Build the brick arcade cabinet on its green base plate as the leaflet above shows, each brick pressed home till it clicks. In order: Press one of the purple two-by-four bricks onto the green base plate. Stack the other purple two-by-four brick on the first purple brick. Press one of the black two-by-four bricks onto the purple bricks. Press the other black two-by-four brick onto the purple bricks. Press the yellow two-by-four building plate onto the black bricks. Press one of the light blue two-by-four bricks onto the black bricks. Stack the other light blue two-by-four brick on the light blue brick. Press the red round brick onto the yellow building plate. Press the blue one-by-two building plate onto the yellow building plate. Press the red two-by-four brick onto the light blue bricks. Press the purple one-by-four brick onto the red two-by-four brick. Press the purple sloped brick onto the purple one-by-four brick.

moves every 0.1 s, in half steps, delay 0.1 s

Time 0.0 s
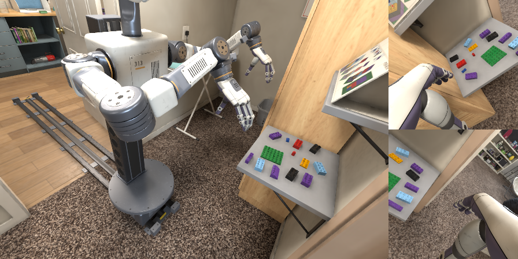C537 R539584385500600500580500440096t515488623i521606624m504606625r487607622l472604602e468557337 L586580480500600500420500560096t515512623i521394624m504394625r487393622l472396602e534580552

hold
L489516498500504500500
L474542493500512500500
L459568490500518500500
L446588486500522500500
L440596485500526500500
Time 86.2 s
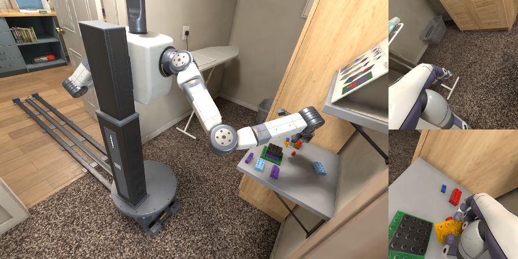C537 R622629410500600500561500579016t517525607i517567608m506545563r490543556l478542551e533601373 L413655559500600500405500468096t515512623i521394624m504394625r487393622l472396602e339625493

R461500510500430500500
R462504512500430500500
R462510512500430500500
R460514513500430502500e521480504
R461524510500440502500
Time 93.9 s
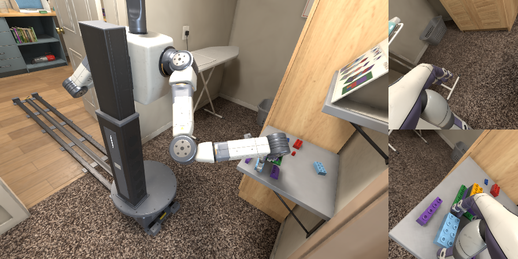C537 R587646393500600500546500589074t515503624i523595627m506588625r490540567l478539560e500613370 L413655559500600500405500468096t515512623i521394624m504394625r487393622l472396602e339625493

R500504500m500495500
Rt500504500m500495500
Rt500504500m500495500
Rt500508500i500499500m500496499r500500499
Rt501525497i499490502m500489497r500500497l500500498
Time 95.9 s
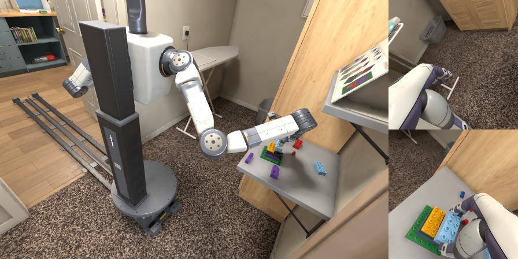C537 R610630409500600500549500587058t516512625i523587629m506583625r490541557l478542551e525605371 L413655559500600500405500468096t515512623i521394624m504394625r487393622l472396602e339625493

hold
hold
hold
R502508500500498502500
R504514501501496506500
R504514501
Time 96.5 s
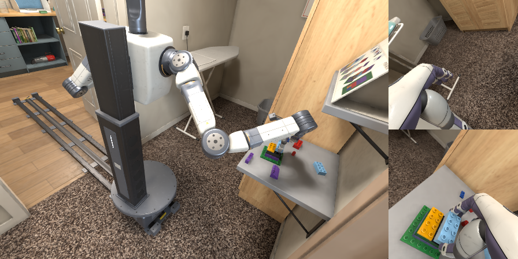C537 R612632410500600500548500588058t516512625i523587629m506583625r490542556l478542551e527605372 L413655559500600500405500468096t515512623i521394624m504394625r487393622l472396602e339625493

R502510500
R498506500
R497502503
R497502503t500541488i500493499r500501499l500500499
hold
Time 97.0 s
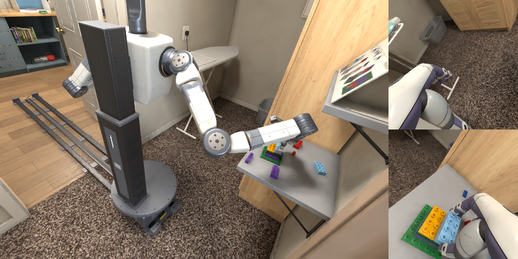C537 R612635410498600501547501588058t516512625i523587629m506583625r490542556l478542551e528606373 L413655559500600500405500468096t515512623i521394624m504394625r487393622l472396602e339625493

R500504500
R502506500t501538489m500472492
R502514500
R500524500
R500530498
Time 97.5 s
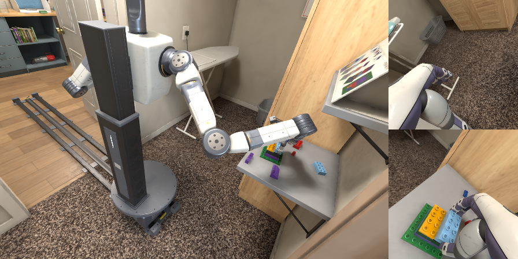C537 R612635410498600501547500588058t515513624i523587628m506585625r490543555l478542550e527606373 L413655559500600500405500468096t515512623i521394624m504394625r487393622l472396602e339625493

R500534498
R500536498t503539489i499491501m499475494
R502536498
hold
R502528498
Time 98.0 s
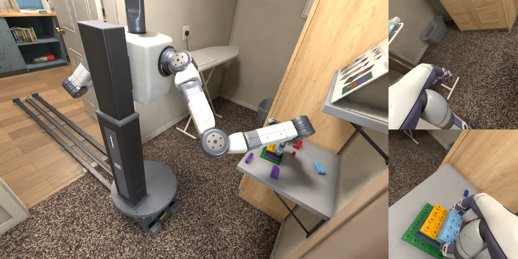C537 R612637411499600501547499588058t515513624i523586628m506584624r490543555l478542550e527607374 L413655559500600500405500468096t515512623i521394624m504394625r487393622l472396602e339625493

R502518498
R501510496
R502504498
R502500498
hold
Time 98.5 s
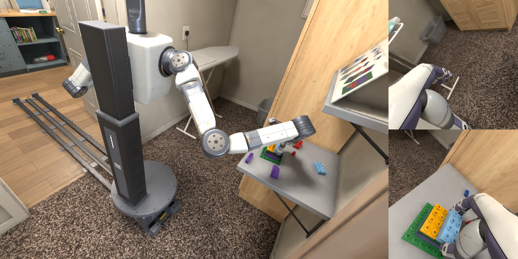C537 R612637410498600501547500588058t515513624i523586628m506585625r490543555l478542550e527607373 L413655559500600500405500468096t515512623i521394624m504394625r487393622l472396602e339625493

R500500498
hold
hold
R496494501494500493500
R492488502491502488500
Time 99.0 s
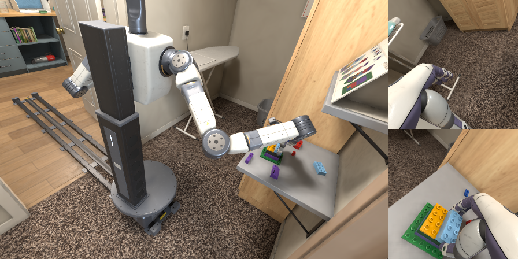C537 R612637410498600501547500588058t515513624i523587628m505585625r490543555l478542550e527607373 L413655559500600500405500468096t515512623i521394624m504394625r487393622l472396602e339625493

R492490502494502489500
hold
R500502500
R502504500
R500506500
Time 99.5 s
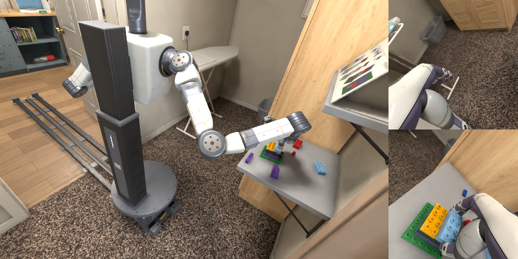C537 R611635410504600496548501588058t516513624i523587628m505585625r490543555l478542550e524607372 L413655559500600500405500468096t515512623i521394624m504394625r487393622l472396602e339625493

R500506500
R500512500
R500520500t501539489i500490500
R500524500e496500499
R500530500
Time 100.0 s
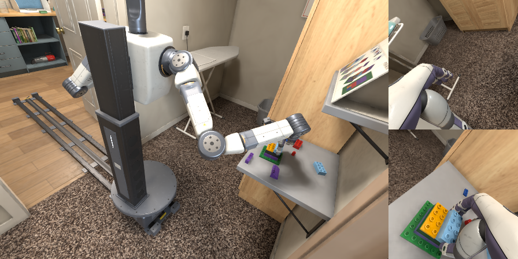C537 R611637410505600497548500588058t516513624i523586628m505585625r490543555l478542550e524608373 L413655559500600500405500468096t515512623i521394624m504394625r487393622l472396602e339625493

R500532500
R502534500t503540489i500491500
hold
R502528498
R500508498
